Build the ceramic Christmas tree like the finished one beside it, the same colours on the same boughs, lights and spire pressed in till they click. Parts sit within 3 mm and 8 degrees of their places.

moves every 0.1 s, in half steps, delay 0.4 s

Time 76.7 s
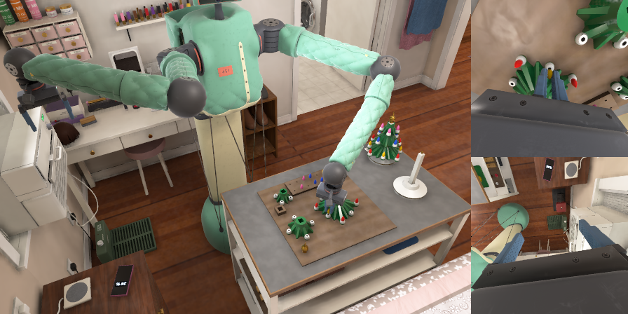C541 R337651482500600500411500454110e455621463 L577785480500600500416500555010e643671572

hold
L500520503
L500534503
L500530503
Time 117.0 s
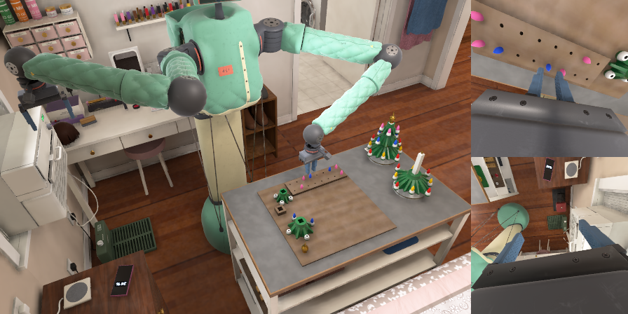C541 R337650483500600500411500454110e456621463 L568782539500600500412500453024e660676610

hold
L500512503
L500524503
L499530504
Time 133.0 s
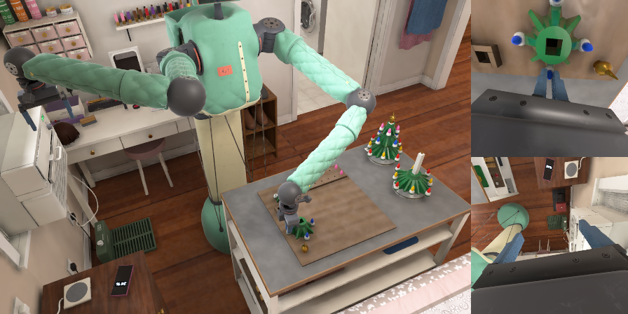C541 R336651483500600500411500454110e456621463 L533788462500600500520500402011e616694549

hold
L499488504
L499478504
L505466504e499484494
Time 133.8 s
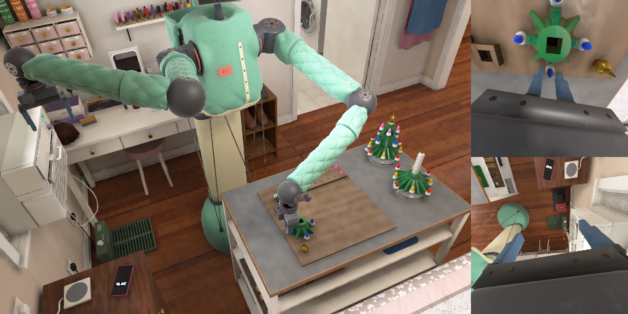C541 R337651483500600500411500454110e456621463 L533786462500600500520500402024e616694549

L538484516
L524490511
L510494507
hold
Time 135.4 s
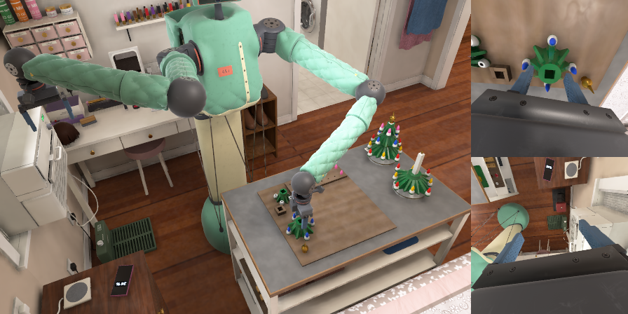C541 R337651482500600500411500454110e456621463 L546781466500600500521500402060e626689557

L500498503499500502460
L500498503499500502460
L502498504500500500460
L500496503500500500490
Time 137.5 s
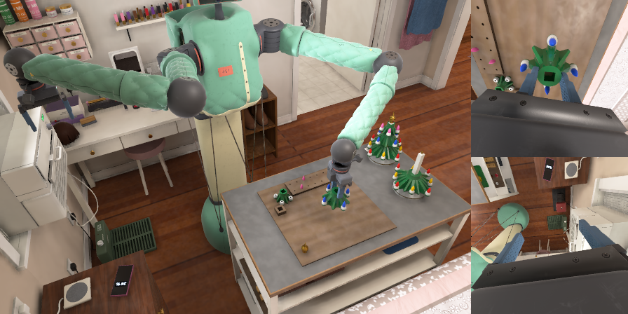C541 R337651483500600500411500454110e455621463 L583756480500600500522500402043e651671586

L597448540e520480557
L599448538e516480552
L599448538e515482554
L597448537e513482552
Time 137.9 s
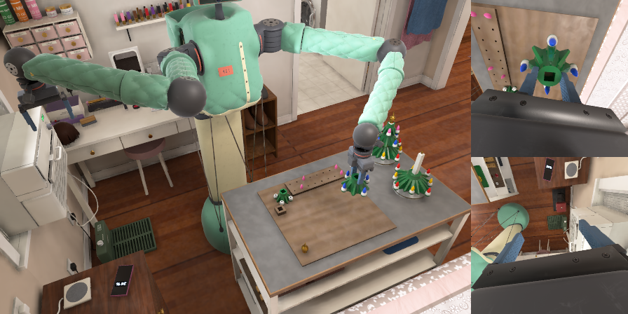C541 R337651483500600500411500454110e455621463 L606745489500600500523500403043e658665602

L599450538498498499500e510484547
L596454539e508490543
L600460540e507486538
L603474542e504496535
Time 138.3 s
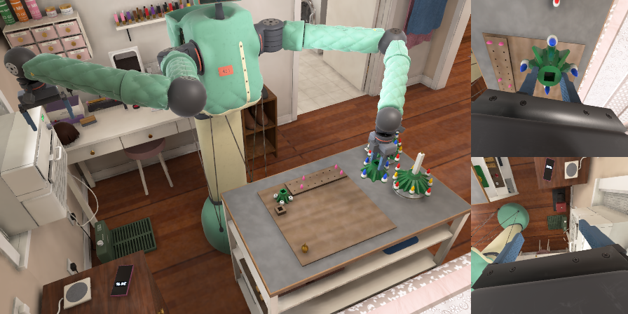C541 R337650483500600500411500454110e455621463 L626735496499600500523500403043e663660617

L607478540501498498500e504500535
L603488539e503498527
L593506539e501508518
L581500532e500508513
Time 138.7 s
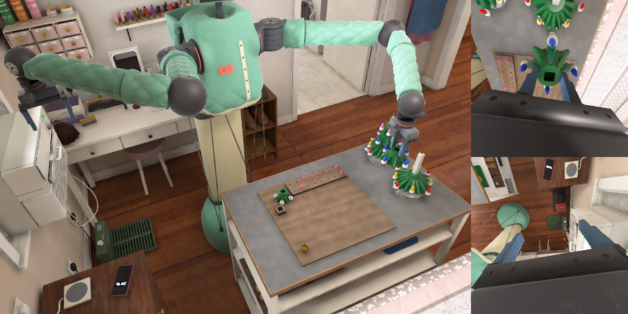C541 R337651483500600500411500454110e455621463 L646727504500600499524500403043e665656630

L559500524e500504500
L534500515e500502490
L514498508
hold
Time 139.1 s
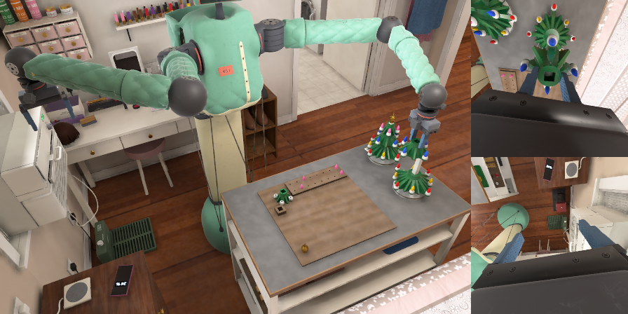C541 R337651483500600500411500454110e455621463 L668726512500600500525500403043e666656639

hold
hold
hold
hold
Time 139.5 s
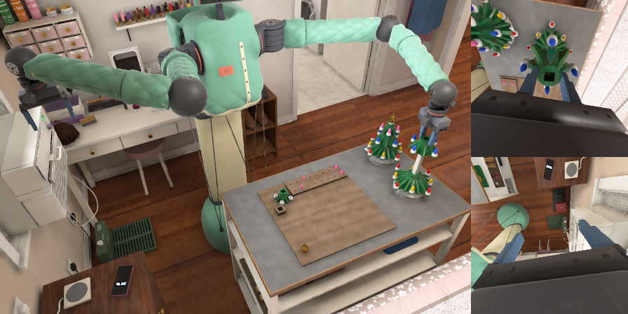C541 R337651483500600500411500454110e455621463 L677727516500600500525500403043e666656642

L496494499
L493494500
L493494500
hold
hold
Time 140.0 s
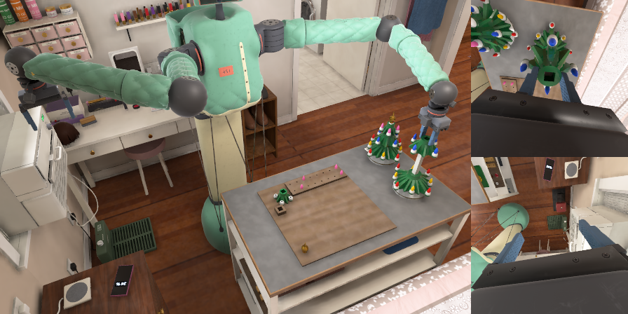C541 R337650483500600500411500454110e455621463 L677727516500600500525500403043e666656642

hold
L497498500
L496504499499500502500
L496512499
L497516500
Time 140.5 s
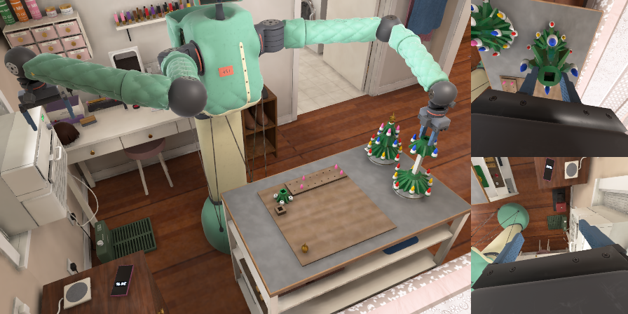C541 R337650483500600500411500454110e455621463 L677727515500600500525500403043e666656642

L497520500
L497526500
L497540500
L497554500
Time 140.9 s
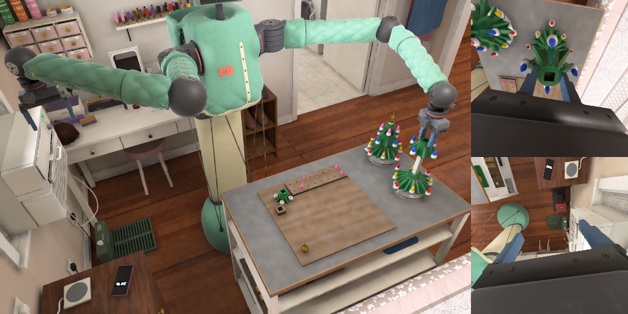C541 R337650483500600500411500454110e455621463 L677729515499600500525500403043e666657642

L496562502
L496564502e497520470
L496564502
L497560500
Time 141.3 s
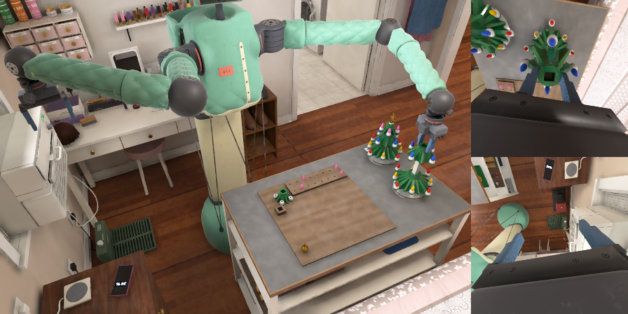C541 R337650483500600500411500454110e455621463 L677737515499600500525500403043e666659641

L498548503
L498532503
L497516500
L497510500
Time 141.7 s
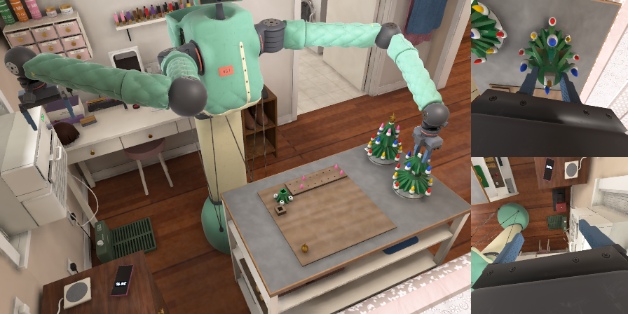C541 R337650483500600500411500454110e455621463 L677750515499600500525500403043e666663639

L497504500
L496500502
hold
hold
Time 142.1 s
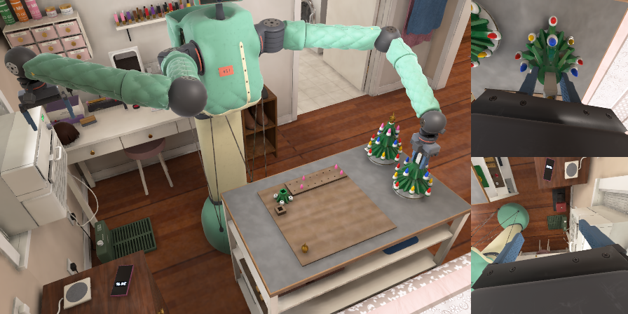C541 R337650483500600500411500454110e455621463 L677759515499600500525500403043e666667637

hold
L497498500500500500517
hold
hold
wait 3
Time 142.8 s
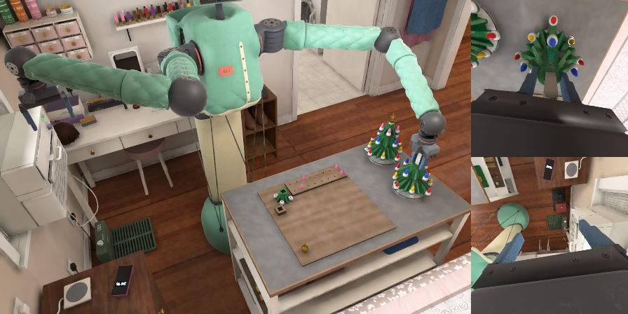C541 R337650483500600500411500454110e455621463 L677759515499600500525500403043e666667637

hold
hold
L496482502
L496462502
L473452503500502500500
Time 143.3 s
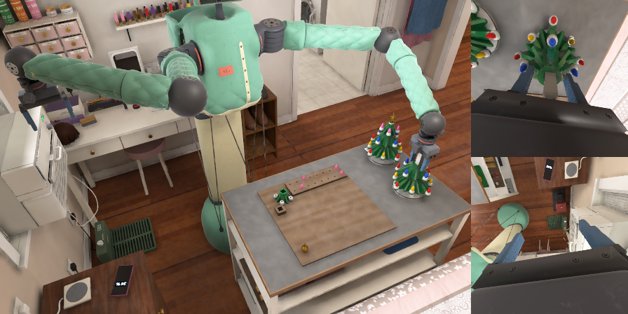C541 R337650483500600500411500454110e456621463 L677760515499600500525500403060e666667637

L435462507500506500500e500488493
L404484508501508498464e500494487
L392504507500510500500e499502482
L391522506500510500500
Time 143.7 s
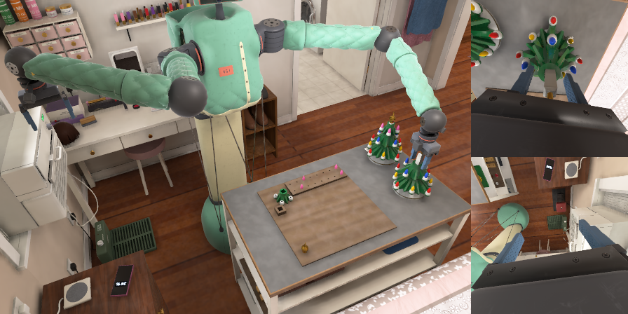C541 R337650483500600500411500454110e455621463 L676755515499600499525500403060e666666638

L390528508500510500500
L391528509500510500500
L391526509500510500500
L388526509500510500500e494518461
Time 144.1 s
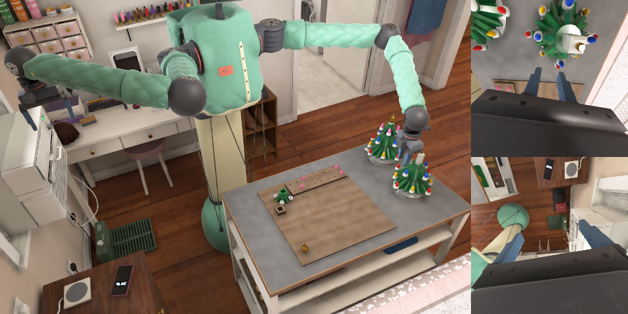C541 R337651483500600500411500454110e455621463 L658754516500600500519500402024e666664639

L390526508500510500500e493518455
L390526508499510502500e491520451
L391528509502510501500e491526451
L388528509502510501500e489526444
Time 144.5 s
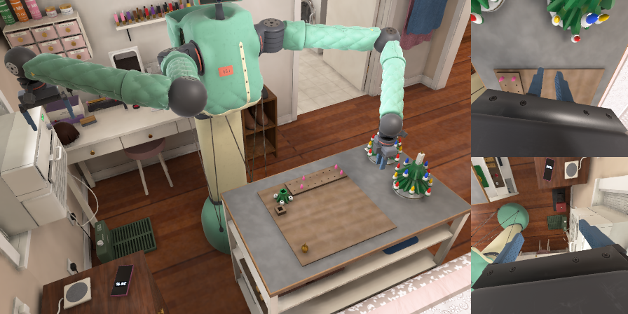C541 R337650483500600500411500454110e456621463 L638760518500600500513500401024e666668637

L391528509500508500500e487528443
L392526507500510500500e485528439
L388528509500510500500e482534437
L391528509500510500500e479536434
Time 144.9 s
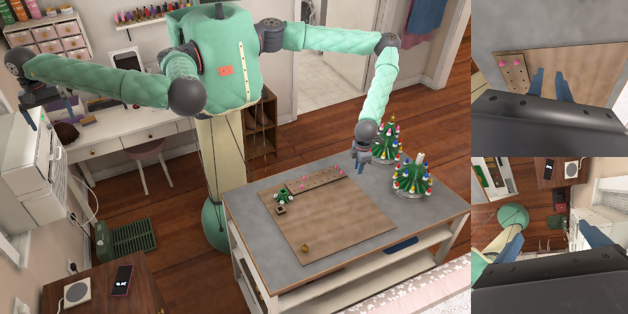C541 R337651483500600500411500454110e456621463 L613766519500600500505500400024e664671629

L391528509500510500500e477534431
L394526508500510500500
L391526509499510502500
L398526509499508502500
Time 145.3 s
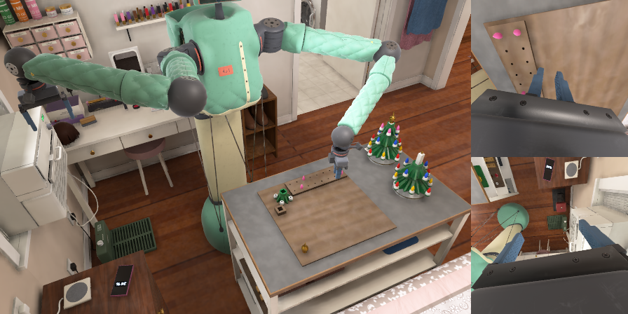C541 R337651483500600500411500454110e456621463 L591773520500600500498500400024e662676619

L410524510500508500500e468534436
L427518508500506500500e473524445
L451510506
L472506504
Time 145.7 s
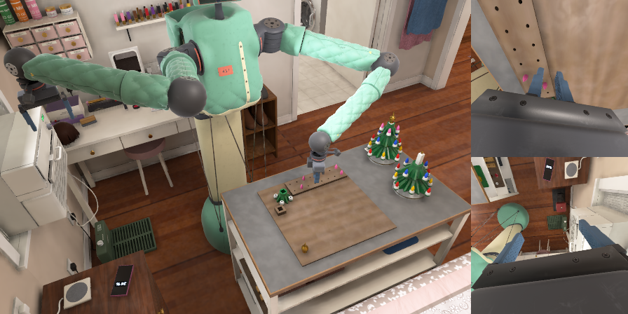C541 R337651482500600500411500454110e456621463 L569779522500600500491500400024e657684606

hold
hold
hold
hold
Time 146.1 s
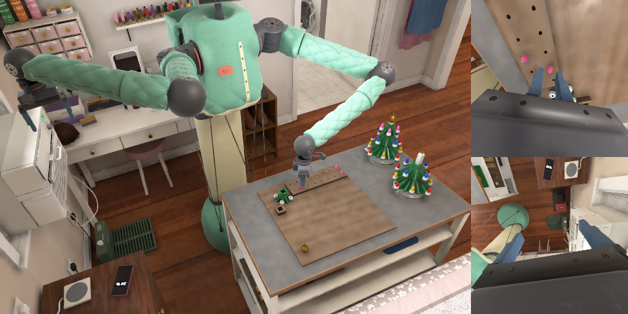C541 R337651482500600500411500454110e456621463 L556782523500600500488500401024e652689596

hold
hold
L503498502
hold
hold
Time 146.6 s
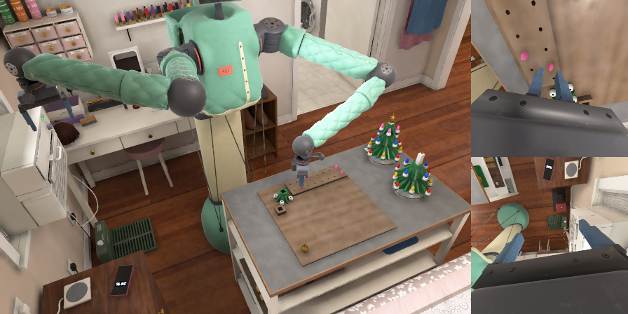C541 R337651483500600500411500454110e456621463 L555783523500600500488500401024e651690595

L502498504
hold
L500500503
L502512501500502500500
L503524500
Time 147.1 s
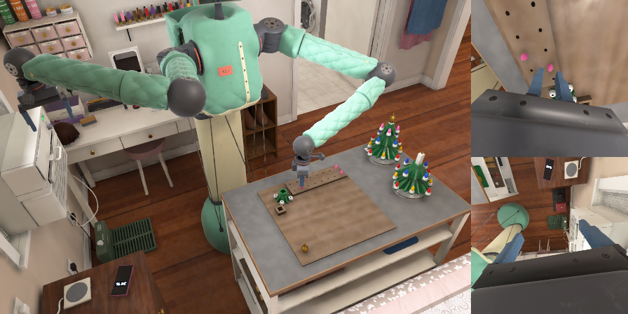C541 R337651482500600500411500454110e456621463 L555783523500600500488500401024e651690595

L503530500
L502524501
L500518503
L500508503
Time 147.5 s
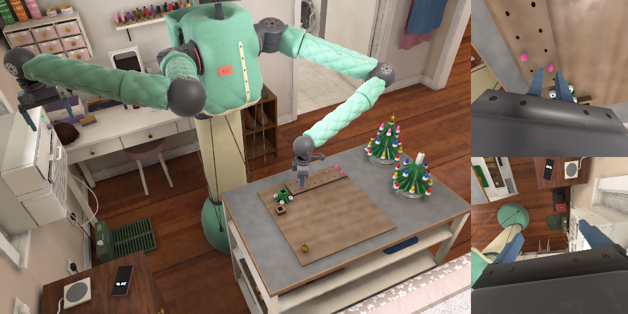C541 R337651483500600500411500454110e456621463 L555784523500600500488500401024e651690595

L500502503
hold
L500498503500500500476
hold
